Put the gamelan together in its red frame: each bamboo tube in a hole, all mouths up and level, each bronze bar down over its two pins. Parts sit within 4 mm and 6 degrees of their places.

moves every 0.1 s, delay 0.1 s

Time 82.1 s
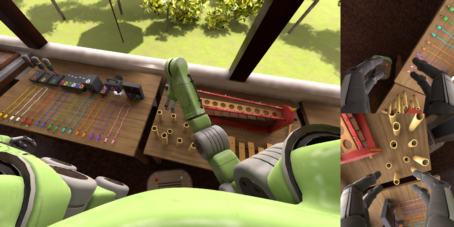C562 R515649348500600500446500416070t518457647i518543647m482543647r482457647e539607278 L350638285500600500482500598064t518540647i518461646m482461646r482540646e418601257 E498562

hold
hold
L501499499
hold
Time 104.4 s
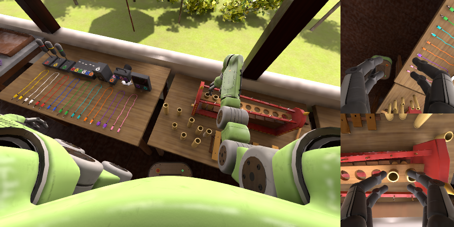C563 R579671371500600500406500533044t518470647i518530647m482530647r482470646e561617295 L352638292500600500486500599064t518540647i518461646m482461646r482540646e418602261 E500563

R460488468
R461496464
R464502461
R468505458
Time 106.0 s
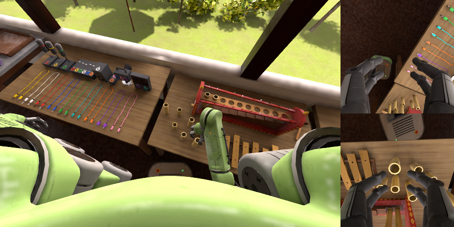C563 R546687300500600500406500533044t518470647i518530647m482530646r482470646e553633223 L352638292500600500486500599064t518540647i518461646m482461646r482540646e418601262 E500563

R502510497
hold
hold
hold
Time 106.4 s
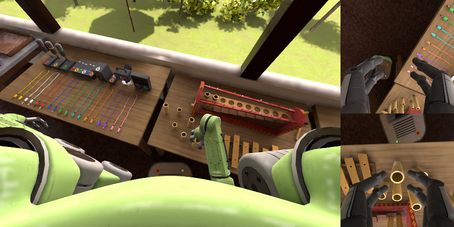C563 R546691299500600500406500533044t518470647i518530647m482530646r482470646e553634222 L352638292500600500486500599064t518540647i518461646m482461646r482540646e418601262 E500563

R501508499t500505500i500495500m500496501r500504501
R500516499t500506500m500495501
R500517499t500506500i500495500m500495500r500505500
R501514499t500506500i500495500m500494500r500506500
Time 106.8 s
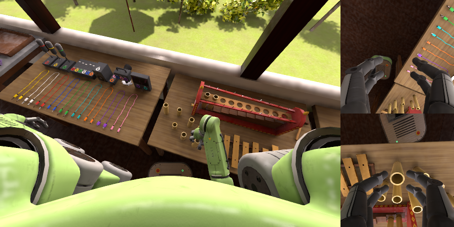C563 R546695299500600500406500533035t518475647i518526647m482527647r482473647e553635222 L352638292500600500486500599064t518540647i518461646m482461646r482540646e418601262 E500563

R501508499t500506500i500495500m500494500r500506500
R501503499t500506500i500494500m500494500r500506500
Rt500506500i500494500m500494500r500506500
Rt500506500i500494500m500494500r500506500
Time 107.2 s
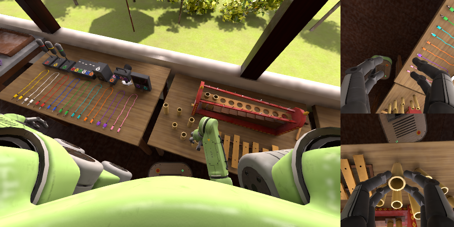C563 R546698299500600500406500533021t518482647i518520647m482520647r482480647e553636222 L352638292500600500486500599064t518540647i518461646m482461646r482540646e418601262 E500563

Rt500501500i500494500m500497500r500506500
Rt500502499i500498499m500497499r500502499
Rt500511495i500486494m500484493r500514494
R501497499t500520491i500475488m500472487r500526487
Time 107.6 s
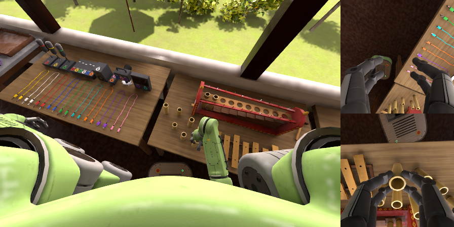C563 R546698299500600500406500533016t518484647i518516647m482518647r482483647e553636222 L352638292500600500486500599064t518540647i518461646m482461646r482540646e418601262 E500563

R501485500t500525487i500467482m500466481r500533481
R501471502t499523488m500467482r500532482
R501459507r500531483
R500451513
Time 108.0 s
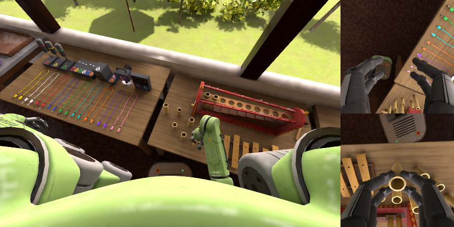C563 R546690299500600500406500533011t519488646i518514646m482515646r482486645e553633224 L352638292500600500486500599064t518540647i518461646m482461646r482540646e418601262 E500563

R501449521
R502452528
R505457535
R508463540
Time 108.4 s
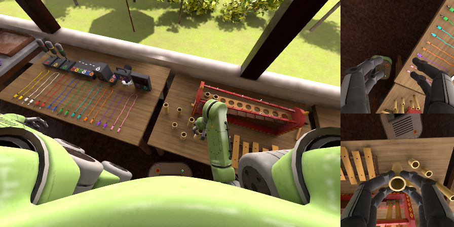C563 R547669310500600500406500533011t519488646i518514646m482515646r482486645e551627238 L352638292500600500486500599064t518540647i518461646m482461646r482540646e418601262 E500563

R512468543
R517472545
R524475544
R529478541
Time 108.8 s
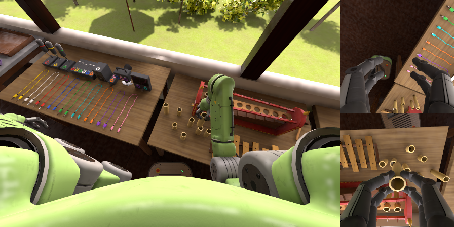C563 R553655329500600499406500533011t519488646i518514646m482515646r482486645e552617259 L352638292500600500486500599064t518540647i518461646m482461646r482540646e418601262 E500563

R535480537e509478538 Le500501500
R541481533
R546483528
R549485523
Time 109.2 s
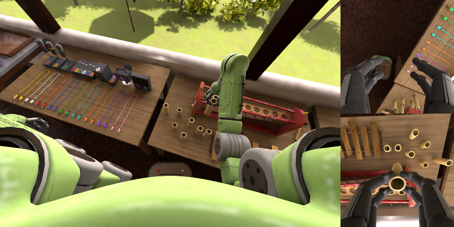C563 R569648344500600499406500533011t519488646i518514646m482515646r482486645e557609274 L352639292500600500486500599064t518540647i518461646m482461646r482540646e418603261 E500563

R550485518
R549487513
R539494507
R527500503
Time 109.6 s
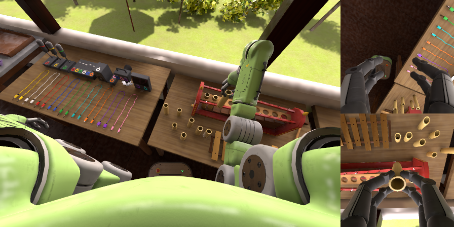C563 R589642351500600499406500533011t519488646i518514646m482515646r482486645e565603283 L352639292500600500486500599064t518540647i518461646m482461646r482540646e418603261 E500563

R514502500
hold
Ri501469482m501468483r501530484
hold
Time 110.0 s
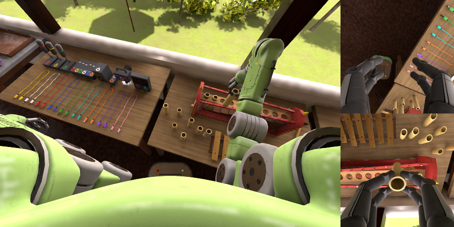C563 R594642352500600500406500533011t519488646i518514646m482515646r482486645e567603284 L352639292500600500486500599064t518540647i518461646m482461646r482540646e418603261 E500563

R501499502
R506499515
R510502528i501469483m501468483r501531484
R513512537500500501500i501469483m501468483r501531484e512496534
